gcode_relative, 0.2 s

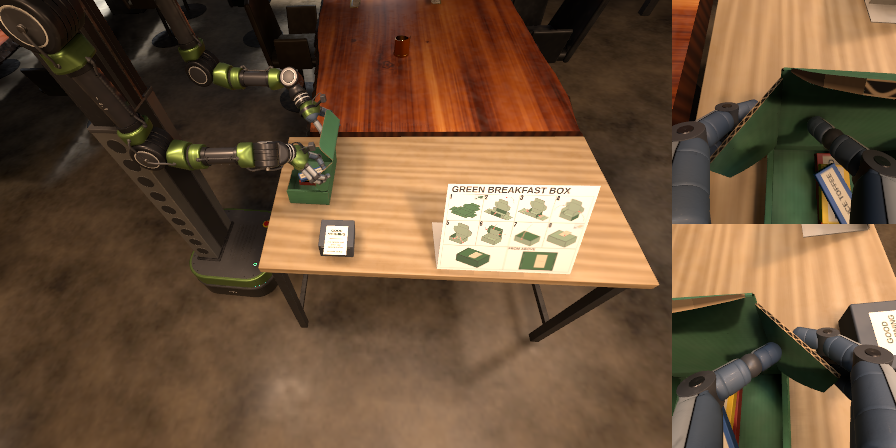R 615 -114 986, 71 4 -71, 5 -100 -1, 12, tips 0 -11 138, 12 15 142, -12 21 143. L 614 117 986, 71 -4 -71, -5 -100 1, 46, tips 0 30 146, 12 -28 147, -12 -40 147. Base. Camera 809 -881 1817, -13 55 -82, 99 12 -7

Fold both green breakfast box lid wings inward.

T1 G91 G1 X-6.1 Y5.1 Z0.0 A-0.3 B-0.3 C-1.7 S0.0
T1 M100 (thumb) 0.0 2.7 -0.6
T1 M100 (index) 0.0 -4.6 0.2
T1 M100 (middle) 0.0 -4.5 -0.2
T2 G91 G1 X-5.8 Y-4.0 Z0.4 A0.4 B-0.2 C1.8 S39.2
T2 M100 (thumb) 0.0 -3.2 0.0
T2 M100 (index) 0.0 2.9 0.0
